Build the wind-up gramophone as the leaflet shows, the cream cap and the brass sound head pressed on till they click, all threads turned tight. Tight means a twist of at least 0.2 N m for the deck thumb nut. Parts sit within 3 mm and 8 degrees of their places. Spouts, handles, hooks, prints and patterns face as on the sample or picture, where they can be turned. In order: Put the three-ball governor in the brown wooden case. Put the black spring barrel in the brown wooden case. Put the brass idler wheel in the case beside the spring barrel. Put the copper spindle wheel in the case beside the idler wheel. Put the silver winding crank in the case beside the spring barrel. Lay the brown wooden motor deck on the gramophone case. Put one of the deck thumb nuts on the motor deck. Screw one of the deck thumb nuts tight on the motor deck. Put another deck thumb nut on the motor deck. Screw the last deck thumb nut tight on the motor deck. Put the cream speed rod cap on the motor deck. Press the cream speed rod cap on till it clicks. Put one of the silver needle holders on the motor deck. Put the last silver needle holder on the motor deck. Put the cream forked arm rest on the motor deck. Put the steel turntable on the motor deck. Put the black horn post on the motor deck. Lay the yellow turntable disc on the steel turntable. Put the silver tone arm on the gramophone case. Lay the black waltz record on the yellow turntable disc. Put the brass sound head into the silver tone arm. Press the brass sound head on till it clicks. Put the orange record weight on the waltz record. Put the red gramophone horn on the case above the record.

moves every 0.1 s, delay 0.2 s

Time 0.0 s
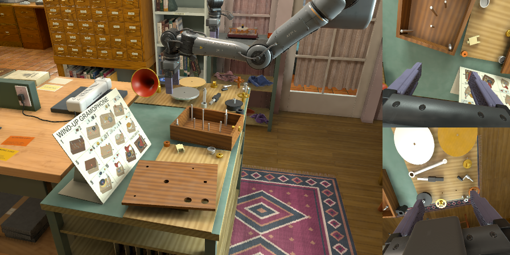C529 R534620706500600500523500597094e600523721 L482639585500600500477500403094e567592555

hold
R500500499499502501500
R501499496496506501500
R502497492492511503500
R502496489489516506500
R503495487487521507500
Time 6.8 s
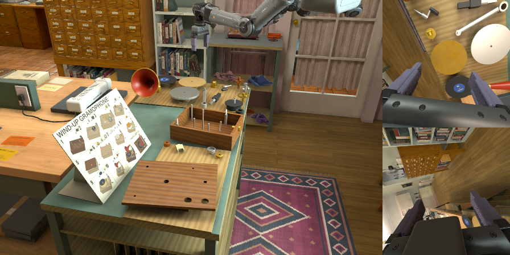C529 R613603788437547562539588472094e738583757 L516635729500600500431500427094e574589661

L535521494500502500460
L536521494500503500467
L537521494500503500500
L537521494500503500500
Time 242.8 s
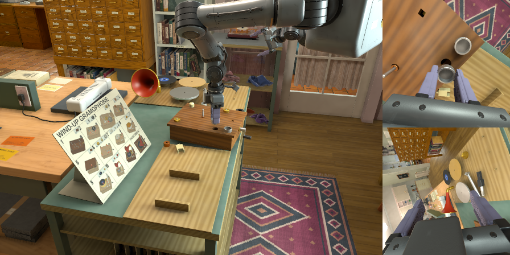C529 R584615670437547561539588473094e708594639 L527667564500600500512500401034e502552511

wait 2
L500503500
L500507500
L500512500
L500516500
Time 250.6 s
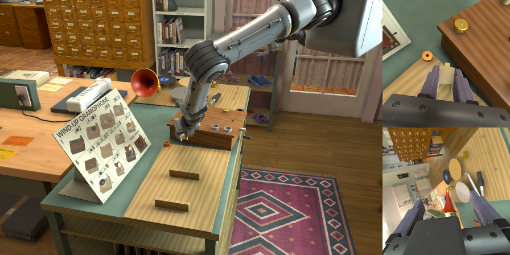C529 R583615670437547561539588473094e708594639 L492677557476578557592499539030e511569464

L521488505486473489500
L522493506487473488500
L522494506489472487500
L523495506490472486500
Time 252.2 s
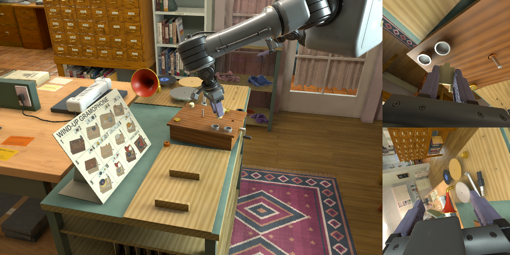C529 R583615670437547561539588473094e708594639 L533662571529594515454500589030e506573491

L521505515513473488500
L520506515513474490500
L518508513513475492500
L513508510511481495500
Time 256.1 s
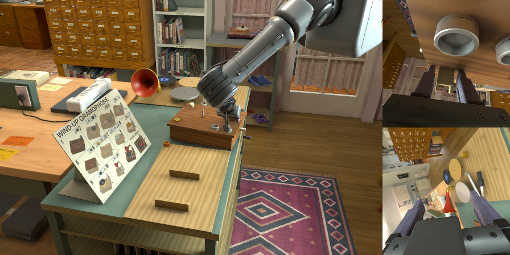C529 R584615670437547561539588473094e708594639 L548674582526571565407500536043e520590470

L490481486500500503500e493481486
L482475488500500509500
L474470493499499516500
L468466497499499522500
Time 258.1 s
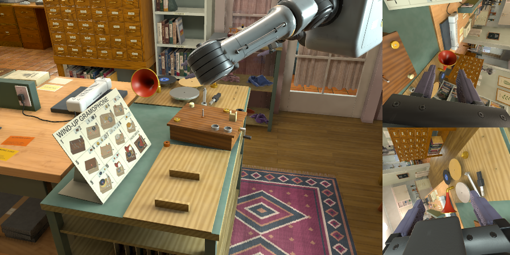C529 R584615670437547561539588473094e708594639 L496615575434547559470412537043e514568458

B506503500
B516510500
B528517499
B538523499
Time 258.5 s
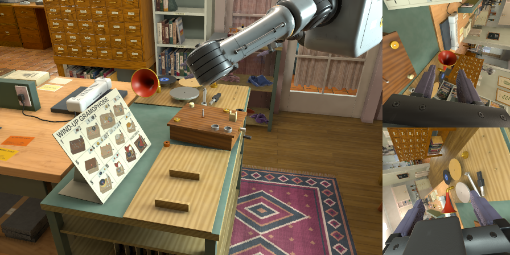C529 R582615670437547561539588473094e707594640 L494615576434547559470412537043e513569459

L498498501 B546527498
B551530498
B552532498
B551532498
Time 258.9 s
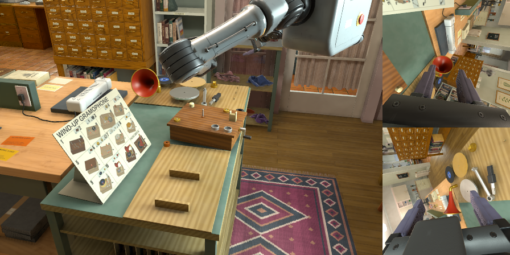C529 R563615675437547562539588472094e690594643 L474615581435547559470412537043e495569463

B548529499
B542525499
B533520499
B523514499
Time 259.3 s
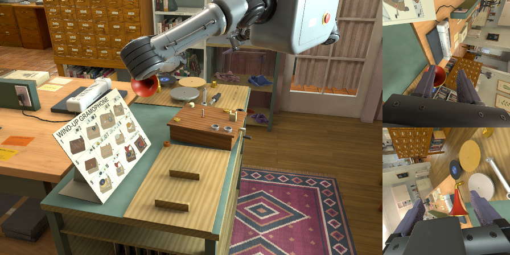C529 R537615680437547562539588472094e664594648 L448615587435547560471412537043e469568469

B511507499
hold
hold
hold
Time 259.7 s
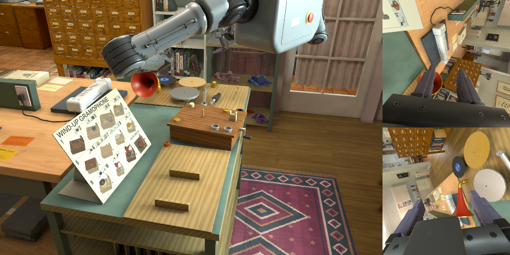C529 R528615683438547562539588472094e652594651 L438615590435547560471412537043e456568472

hold
L500500500
hold
hold
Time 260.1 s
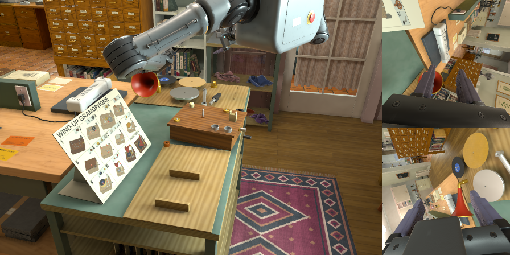C529 R529615682438547562539588472094e653594651 L440615589435547560471412537043e456568472

R500501500500500500484
R499506500500498501500
R497512500501497501500
R495522500501494502500
R493531499501492504500
R492535500502490505500
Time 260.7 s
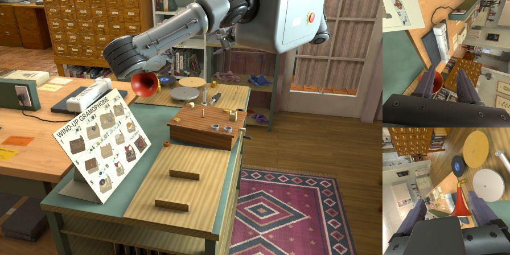C529 R528617682436546561539588474080e653594650 L440615589435547560471412537043e456569472

R491538499502489505500e500502497
R492538499501489504500e498503498
R492538500501490504500e495507497
R492538499501490505500e492509496
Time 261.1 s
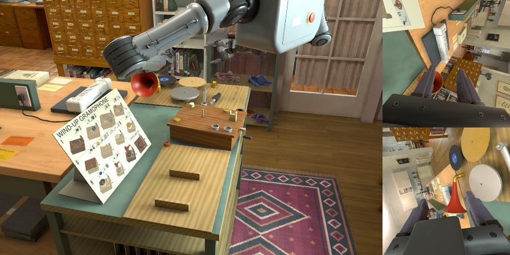C529 R524632682425540552536591481078e654595648 L439615589435547560471412537043e456568472

R491538499501489505500
R492538499501489505500
R492537499500490505500
R493536498500490504500
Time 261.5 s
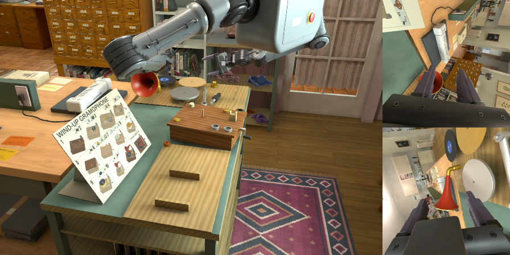C529 R521649682415534540532594488078e651599646 L439615589435547560471412537043e456568472

R493533499500490504500
R495525500500493503500
R497515499500496502500
R499507499
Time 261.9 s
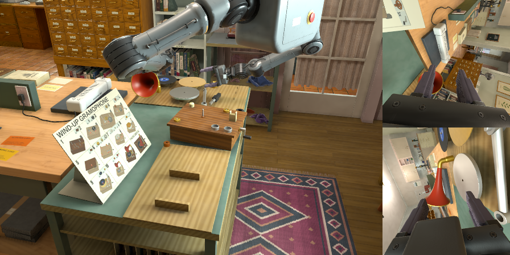C529 R517665681408528526527596493078e643605644 L439615589435547560471412537043e456568472

hold
hold
R500500500
R499501500
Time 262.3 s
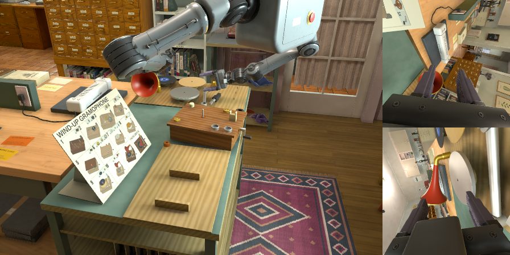C529 R517669681406526523525597494078e640606644 L439615589435547560471412537043e456568472

R498504501
R497507501
R496513501
R494518501
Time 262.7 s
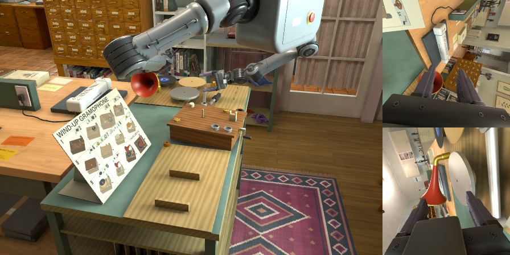C529 R516670682406526523525597494078e640607643 L439615589435547560471412537043e456568472

R491519502
R490516503
R489511503
R488506503
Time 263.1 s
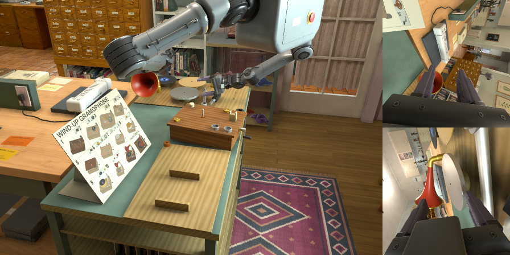C529 R513678682406526523525597494078e633610642 L439615589435547560471412537043e456568472

R488504503
R489503503
R492503502e490500504
R495502501e494499504
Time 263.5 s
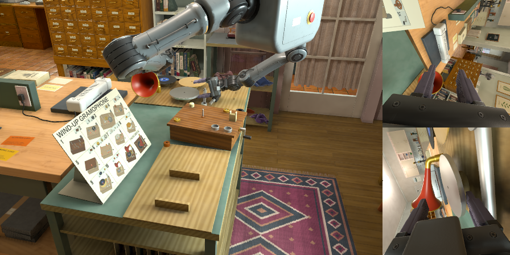C529 R508680684406526523525597494078e627612641 L439615589435547560471412537043e456568472

R498500501e498500502
Re499500500
R500500500
R500500500500499500460
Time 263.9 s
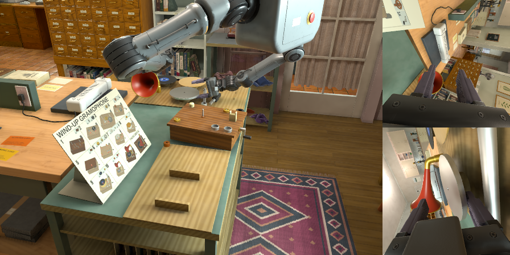C529 R506681684406526523525597494078e624612642 L439615589435547560471412537043e456569472

R500500500500499500460
R500500501500500500460
hold
R500500500500500500460
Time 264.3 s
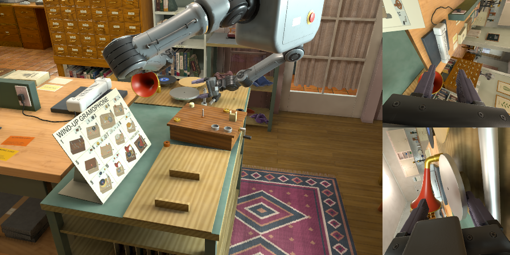C529 R506681684406526522525597494077e623612642 L439615589435547560471412537043e456568472

R500499500500500500460
R499499500500500500460
R499500500500500500466
hold
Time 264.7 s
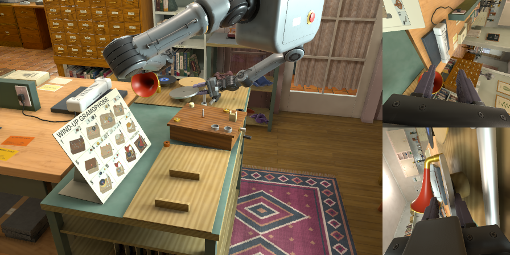C529 R506681684406526522525597494027e623612642 L440615589435547560471412537043e456568472

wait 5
R501500500
hold
R502500500
hold
hold
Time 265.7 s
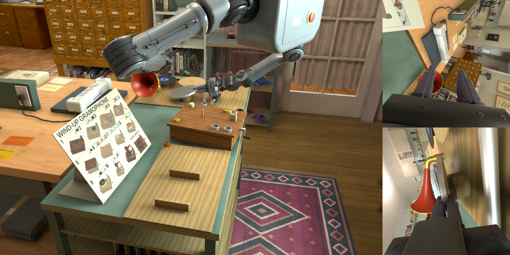C529 R506681684406526522525597494010e623612642 L439615589435547560471412537043e456568472

R501497500
R501494500
R500488500501500503500
R499483500502500506500
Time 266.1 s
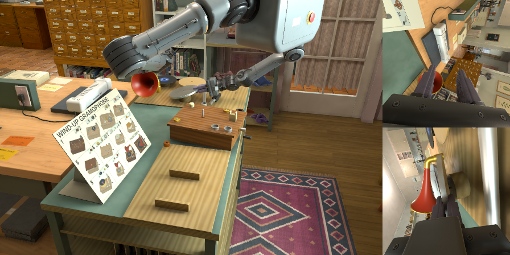C529 R506681684406527522526596494010e624612642 L439615589435547560471412537043e456568472

R498481496502498509500
R500481490502494510500
R502481475501486509500
R504482460501478507500
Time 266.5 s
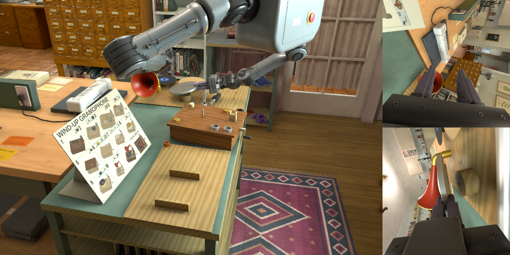C529 R506675682404519520519598496010e627612642 L439615589435547560471412537043e456568472

R505482450500473506500
R506482444500470505500
R507484443499469504500
R509485443499469504500
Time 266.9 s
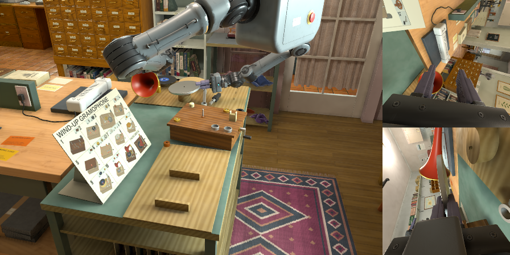C529 R509667664402511486511599501010e631607647 L440615589435547560471412537043e456568472

R509487443498470504500
R510490443498470504500
R511492444497469504500e465487518
R512494445497469503500
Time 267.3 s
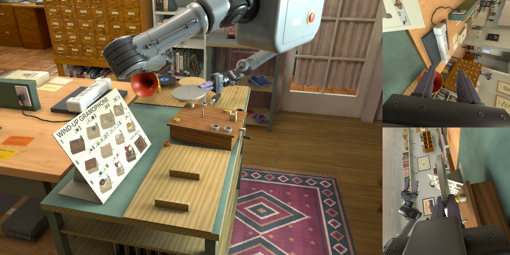C529 R513662639419507442506600504010e627600657 L440615589435547560471412537043e456568472

R512499449497471502500
R511503453497474502500
R508506466498481502500
R505506479498488501500
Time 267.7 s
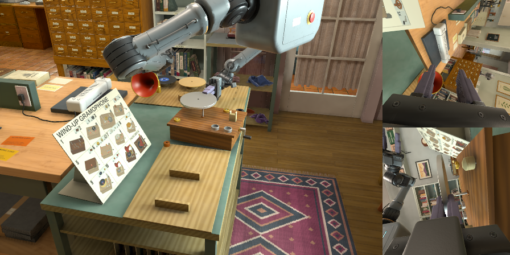C529 R519661616452502412501600502010e609595663 L439615589435547560471412537043e456569472

R503504491498494500500
R500500497
hold
hold
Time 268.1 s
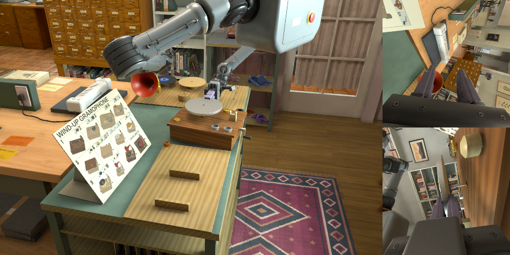C529 R521663608467501406501600501010e596594662 L439615589435547560471412537043e456569472

R500499500498500501500
hold
R499500500498500501500
R499502501
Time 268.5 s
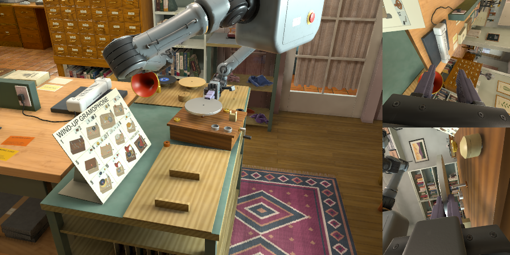C529 R521663608467501406500600501010e596594662 L439615589435547560471412537043e456569472

R499504501498500501500
R498506502498500501500
R498506502498500501500
R499505501
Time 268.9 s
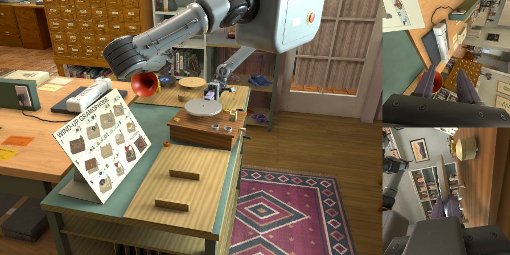C529 R520665609467500406500600500010e594595660 L439615589435547560471412537043e456569472

R500504500
R500504500
R500504500
hold
